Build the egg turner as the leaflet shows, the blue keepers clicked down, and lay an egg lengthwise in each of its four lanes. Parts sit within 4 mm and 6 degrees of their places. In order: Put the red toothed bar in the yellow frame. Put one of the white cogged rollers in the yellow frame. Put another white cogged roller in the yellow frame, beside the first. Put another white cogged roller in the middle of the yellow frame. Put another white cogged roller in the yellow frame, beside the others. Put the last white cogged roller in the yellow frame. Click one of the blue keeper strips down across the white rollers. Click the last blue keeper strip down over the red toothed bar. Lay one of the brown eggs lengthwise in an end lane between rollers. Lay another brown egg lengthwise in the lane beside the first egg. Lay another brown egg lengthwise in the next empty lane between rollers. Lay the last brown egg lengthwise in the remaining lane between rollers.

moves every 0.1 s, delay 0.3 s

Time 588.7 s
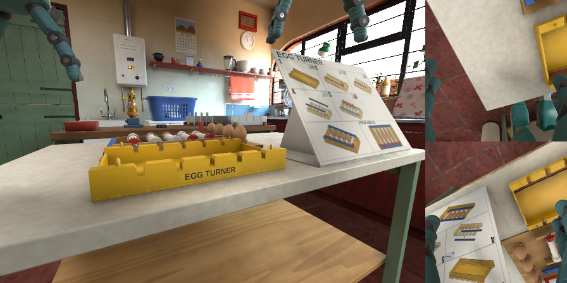C508 R545461332500600500400500496126t500425646i512574647m488574647e601421285 L427480322500600500600500505126t500575645i512426647m488426647e380434266 E498509

hold
R500497500 L500497500e499503502
R500489499501500500500e501501505 L500489500e498504505
R500480499e502498507 L500481499501500500500e498501506
R500474499e500491505 L501475499e499495505
R500470499501500500500e497486503 L500471499e502491505
R500475500e497487502 L500475500e502491504
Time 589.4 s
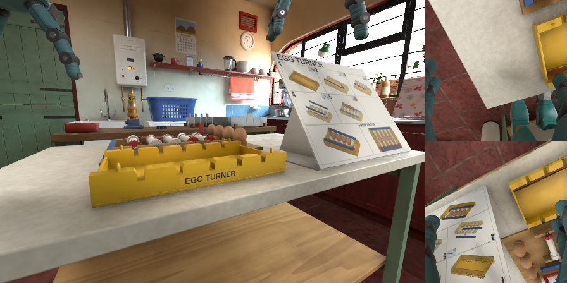C509 R543459332500600501400500496126t500425646i512574647m488574647e599422286 L426478323500600501600500504126t500575645i512426647m488426647e378437269 E498509

R500480500e498487501 L500480500500500500500e502491503
R500482500e498486500 L500481501e502490502
R500484501e498487500 L500484501e503491502
R499490501499500500500e498489501 L501490501e503493502
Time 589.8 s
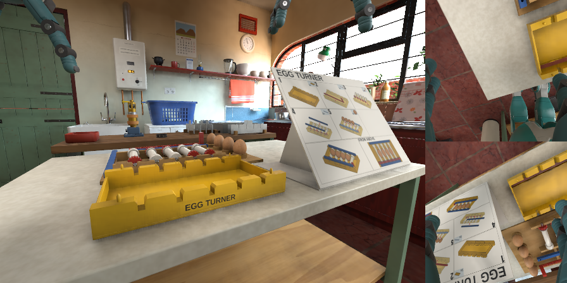C509 R546461330499600502400500496126t500425646i512574647m488574647e601431286 L428480321500600501600500505126t500575645i512426647m488426647e380447269 E498509

R499498502e499496502 L500498501499500500500e502500502
R500503502499500500500e499502503 L499503501e501504502
hold
hold
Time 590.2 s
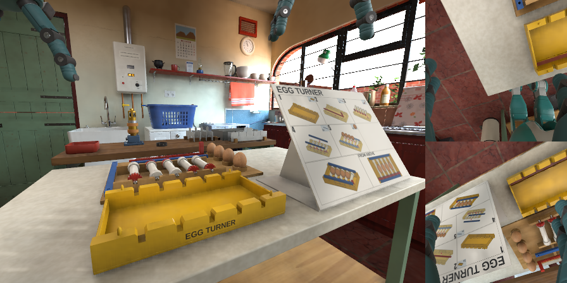C508 R543468324500600501400500496126t500425646i512574647m488574647e598438280 L426487315500600502600500505126t500575645i512426647m488426647e379457263 E498509

hold
L501499499500500500500 E501501
E514510
E541527
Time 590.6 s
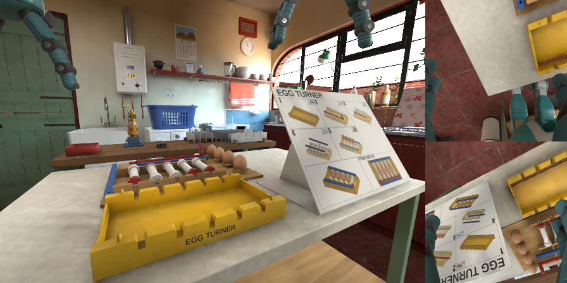C508 R545468326500600500400500497126t500425646i512574647m488574647e599437282 L427486318500600501600500504126t500575645i512426647m488426647e381456267 E498509

E570547
E586558
E580554
E554536
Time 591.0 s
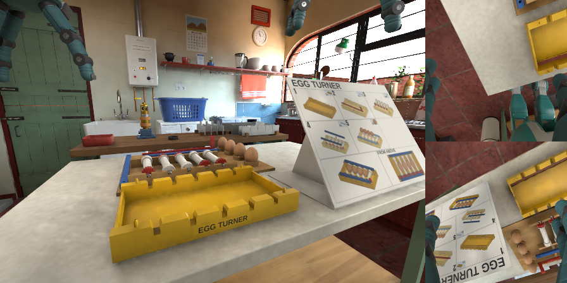C511 R552467329500600500400500501126t500425646i512574647m488574647e604437283 L434486326500600500600500500126t500575645i512426647m488426647e385456277 E503512

hold
hold
R500500500
hold
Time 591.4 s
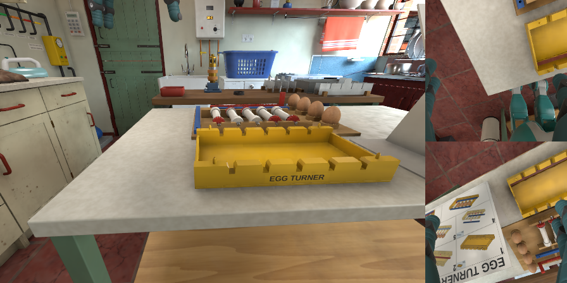C523 R582462299500600501407500535126t500425646i512574647m488574647e615431238 L470481336500600500594500465126t500575645i512426647m488426647e407450307 E521524

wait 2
Rt500504500i500496500m500496500 L501493504e503493500
Rt500512500i500488500m500488500 L503484507e507485500
L505472512e512476500
Rt500510499i500490499m500490499e500500500 L507462517e519468499
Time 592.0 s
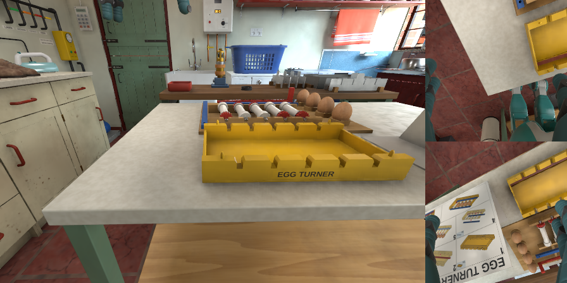C525 R584461296500600501408500539126t500425646i512574647m488574647e615431234 L474480337500600500593500462126t500575645i512426647m488426647e410450311 E522525

Rt500507499i500490499m500490499 L509456520e525465498
Rt500506500i500489500m500489500 L509455521e528463496
Rt500506500i500488500m500488500 L507462518e526468495
Rt500506500i500487500m500487500 L505469513e521474494
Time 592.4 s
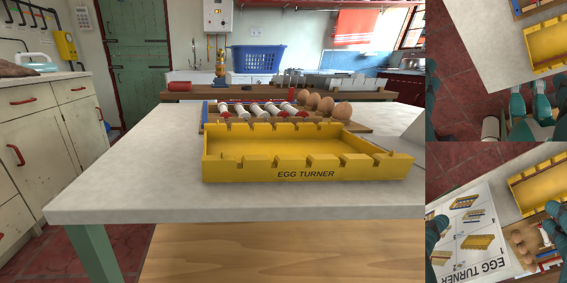C525 R584461296500600501408500539107t500437646i512561647m488561647e615431234 L476469343500600500593500462126t500575645i512426647m488426647e416440310 E522525

Rt500507500i500488500m500488500 L503482508e514483495
Rt500508500i500488500m500488500 L502490504e508490497
Rt500509500i500488500m500488500 L501497502e503496499
Rt500509500i500488500m500488500
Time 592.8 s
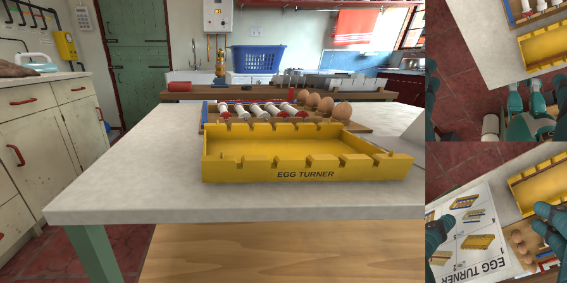C525 R584461296500600501408500539085t500445645i512547647m488547647e615431234 L479453350500600500593499462126t500575645i512426647m488426647e426426308 E522525

Rt500509500i500488500m500488500
Rt500509500i500495500m500495500
Rt500512500i500495500m500495500
Rt500512500i500498500m500498500
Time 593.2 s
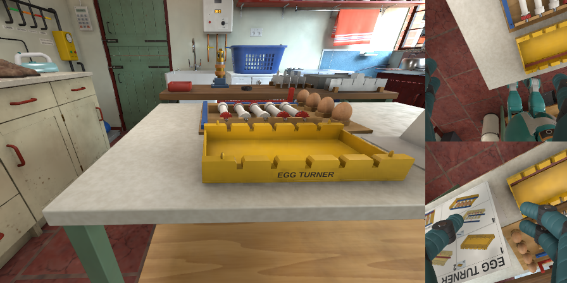C525 R584461296500600501408500539061t500455645i512533647m488533647e615431234 L480450351501600500593500462126t500575645i512426647m488426647e429424307 E522525

Rt500501500i500499500m500499500
Rt500510498i500490498m500490498 B501501503
Rt500505500i500499500m500499500 B502502511
Rt500510498i500494499m500494499 L499500501 B504504522
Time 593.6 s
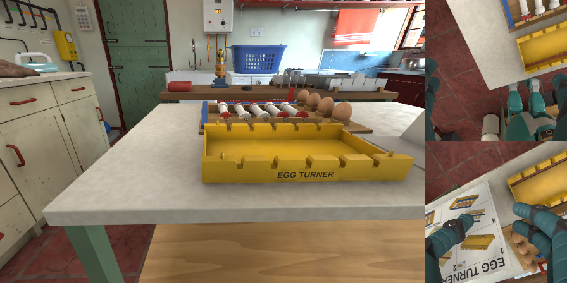C525 R584461296500600501408500539041t500468646i512526647m488526647e615431234 L480450351500600500593500462126t500575645i512426647m488426647e429424307 E522525

Rt500501501i500504501m500504501 B506506534
B508508545
B510510554
Rt500499500 B511512561
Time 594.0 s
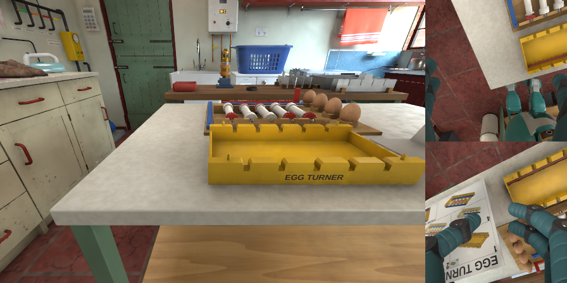C525 R577466300500600501407499537030t500475645i512522646m488522646e609436238 L471455353500600500593500464126t500575645i512426647m488426647e421429308 E522525

B512514568
B512515573
B513515577
B513515579
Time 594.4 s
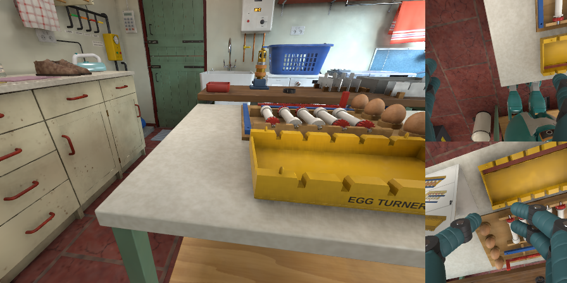C525 R577458307500600501407500536033t500474646i512524647m488524647e610428246 L470447359500600500594500465126t500575645i512426647m488426647e421421313 E522525

B514515580
B514515578
B513514574
B512514569
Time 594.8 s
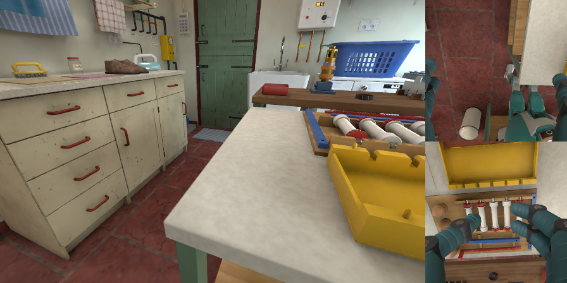C525 R577459305500600500406500535033t500474645i512525647m488525647e610429244 L470448356501600500594500466126t500575645i512426647m488426647e421422310 E522525

B511512563
B509511556
B508509547
B507507537
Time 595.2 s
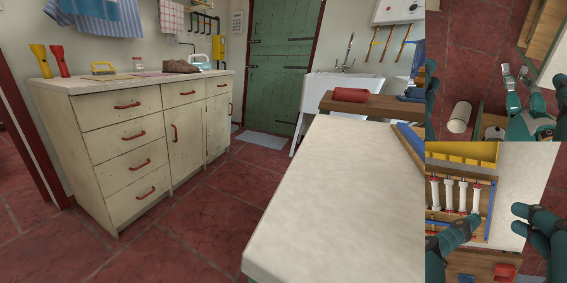C525 R578461301500600500407500536033t500474645i512525647m488525647e611431239 L472450353501600500594500465126t500575645i512426647m488426647e422424307 E522525

B505505526
B502503515
hold
hold
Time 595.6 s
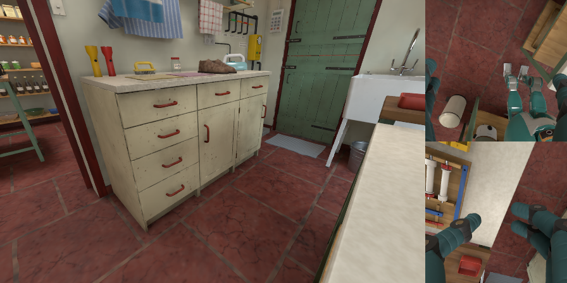C525 R577465303500600500407500536033t500474645i512525647m488525647e610434242 L471454356501600500594499465126t500575645i512426647m488426647e422427310 E522525

hold
hold
hold
hold
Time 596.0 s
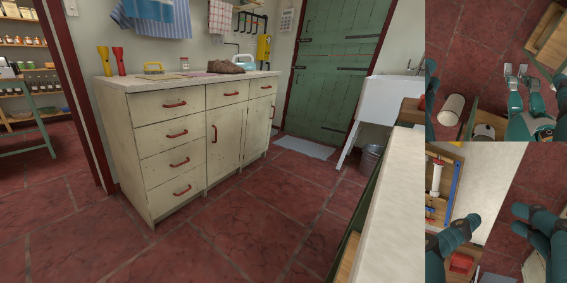C525 R585461301500600501407500538033t500474645i512525647m488525647e617431239 L479450355501600500593500463126t500575645i512426647m488426647e429424310 E522525

hold
hold
hold
R507503498499495500500e503498493
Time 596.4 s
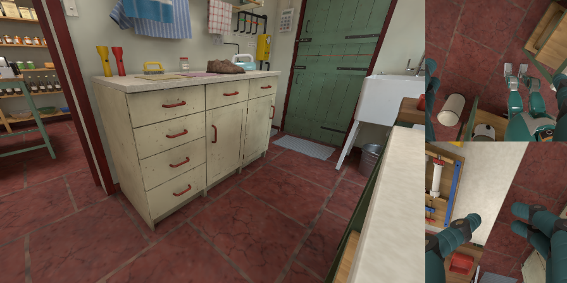C525 R585461301500600501407500538033t500474645i512525647m488525647e616431239 L479450355500600500593500463126t500575645i512426647m488426647e429424310 E522525

R516507495499489501500e506497488
R529511492498480501500e510499482
R541516489497472501500e513505481
R549519487496466502500e515510479
R554523486495462501500
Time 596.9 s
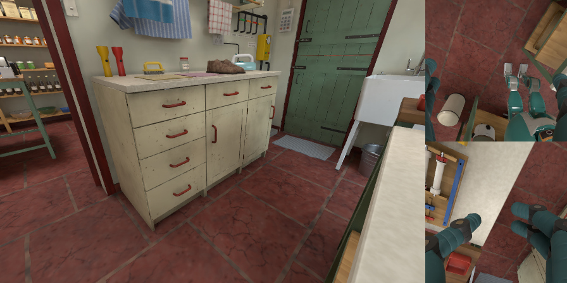C525 R588463300499600500405499530033t500474645i512525647m488525647e618430236 L479450355501600500593500463126t500575645i512426647m488426647e429424310 E522525

R556522486496460500500
R555522485496460500500
R554522485495461499500
R554522485495460498500
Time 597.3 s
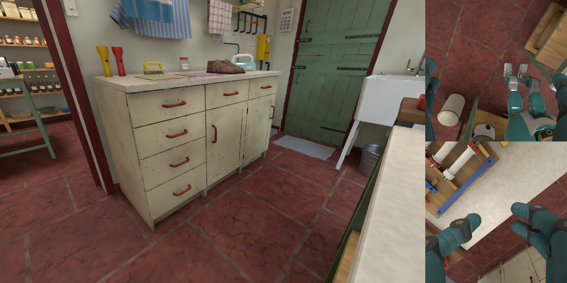C525 R608471294499600494402498483033t500474645i512525647m488525647e624434228 L479450355500600500593500463126t500575645i512426647m488426647e429424310 E522525

R555522485496460498500
R554522485497460497500
R554522485497460496500
R554522484497461496500
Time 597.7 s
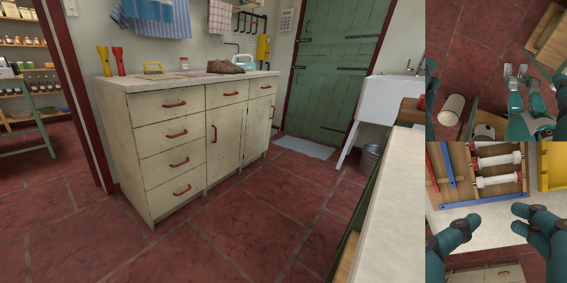C525 R632481288505599488427495431033t500474645i512525647m488525647e628440222 L479450355501600500593500463126t500575645i512426647m488426647e429424310 E522525

R554522484498460496500
R554522484498460496500
R555522484499460495500
R554522484500460495500
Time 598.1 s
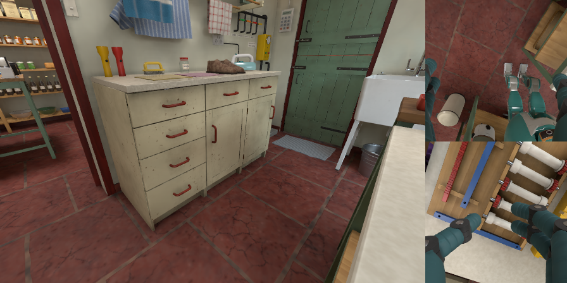C525 R656490281516598489477493403033t500474645i512525647m488525647e631444215 L479450355501600500593500463126t500575645i512426647m488426647e429424310 E522525

R554522484500460495500
R553522485501461495500
R551521485502463496500
R548519486502465496500
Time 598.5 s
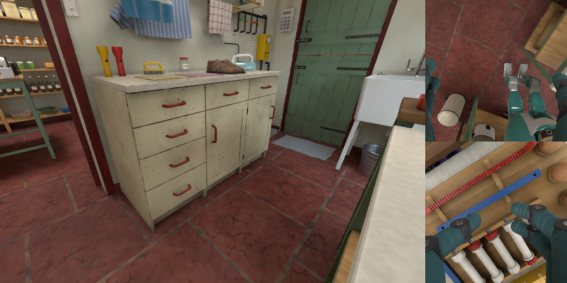C525 R680500274525597500534491406033t500474645i512525647m488525647e634448206 L479450355501600500593500463126t500575645i512426647m488426647e429424310 E522525

R539515489502471496500
R531512492501477497500
R521508495501485498500
R511505497500493499500
